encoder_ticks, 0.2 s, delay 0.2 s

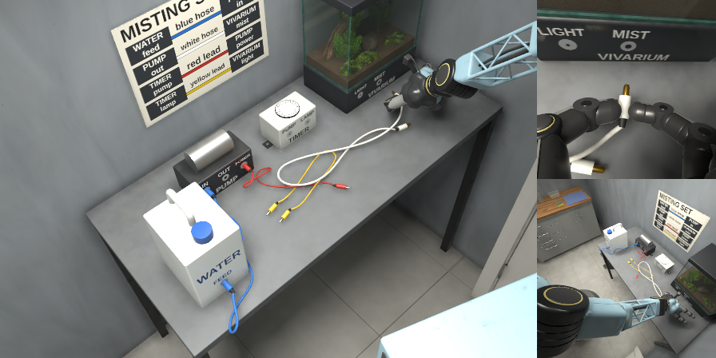R joints 44 90 34 68 -22 -4 45, 940 -290 51, 68 8 -73, 22 -97 10, 6, tips 0 -18 159, 30 124 157, 0 12 160, -30 126 155. Torso joints 782. Camera -18 392 1106, 61 -17 -78, -36 -93 -8
2550,3067,2439,2824,1796,2001,2564,6,0,-18,159,30,124,157,0,12,160,-30,126,155,782

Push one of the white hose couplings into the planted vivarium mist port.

2560,3122,2521,2736,1741,2082,2523,0,0,-3,150,30,124,158,0,-10,145,-30,126,156,782
